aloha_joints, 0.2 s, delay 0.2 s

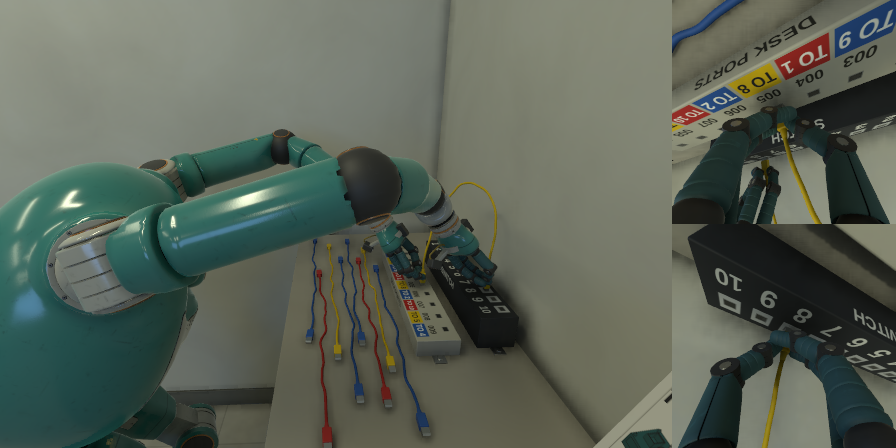R joints 133 48 -109 76 77 -58 -38, 740 -144 101, 58 -13 -80, -15 95 -26, 0, tips 0 -9 145, 12 -6 140, -12 12 147. L joints 128 45 -99 90 -109 49 130, 661 -12 65, 53 -24 -81, 65 73 21, 0, tips 0 8 144, 12 5 140, -12 -13 147. Torso joints 354. Base. Camera 226 -723 479, 29 90 -33, 95 -31 -1
[2.226, 0.783, -1.727, 1.565, -1.895, 0.849, 2.262, 0.00, 0.000, 0.008, 0.144, 0.012, 0.005, 0.140, -0.012, -0.013, 0.147, 2.325, 0.839, -1.894, 1.330, 1.351, -1.010, -0.671, 0.00, 0.000, -0.009, 0.145, 0.012, -0.006, 0.140, -0.012, 0.012, 0.147, 0.354, 0.000, 0.000, 0.000]

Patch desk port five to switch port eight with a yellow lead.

[2.211, 0.774, -1.731, 1.551, -1.903, 0.842, 2.261, 0.00, 0.000, -0.019, 0.128, 0.012, 0.016, 0.133, -0.012, 0.022, 0.126, 2.307, 0.829, -1.895, 1.317, 1.349, -1.000, -0.672, 0.00, 0.000, 0.020, 0.126, 0.012, -0.016, 0.133, -0.012, -0.021, 0.128, 0.354, 0.000, 0.000, 0.000]
